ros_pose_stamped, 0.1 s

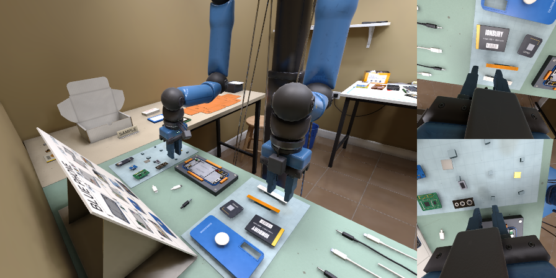R 463 -145 851, 1 -17 -99, -100 -5 0, 24. L 451 282 903, 0 0 -100, 0 -100 0, 34. Base. Camera 834 442 1252, -61 -64 -46, -70 71 -6
right_pose: {position: {x: 0.4628, y: -0.1446, z: 0.8513}, orientation: {x: 0.723, y: -0.686, z: 0.059, w: 0.058}}
right_gripper: {position: 0.0240}
left_pose: {position: {x: 0.4506, y: 0.2819, z: 0.9029}, orientation: {x: -1.000, y: -0.001, z: -0.002, w: 0.001}}
left_gripper: {position: 0.0340}
base: {forward: 0.0000, left: 0.0000, turn_left: 0.000}

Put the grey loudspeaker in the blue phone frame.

right_pose: {position: {x: 0.4945, y: -0.1761, z: 0.8479}, orientation: {x: 0.732, y: -0.667, z: 0.099, w: 0.093}}
left_pose: {position: {x: 0.4507, y: 0.2818, z: 0.9026}, orientation: {x: -1.000, y: -0.001, z: -0.002, w: 0.001}}
base: {forward: 0.0001, left: 0.0000, turn_left: 0.000}
